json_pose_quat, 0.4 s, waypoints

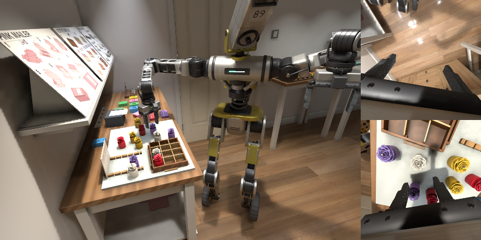R 294 -406 108, 0 0 -100, 92 -40 1, 54. L 330 331 303, 0 0 -100, 0 100 0, 110. Base. Camera 1065 116 597, -81 -37 -46, -38 92 -7
{"right": {"position": [0.294, -0.406, 0.108], "rotation": [0.003, 0.836, 0.549, 0.001], "gripper": 0.054}, "left": {"position": [0.330, 0.331, 0.303], "rotation": [0.000, 0.001, -1.000, 0.000], "gripper": 0.110}, "base": [0.000, 0.000, 0.000]}

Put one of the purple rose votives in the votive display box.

{"right": {"position": [0.241, -0.441, 0.103], "rotation": [0.001, 0.836, 0.548, -0.002]}}
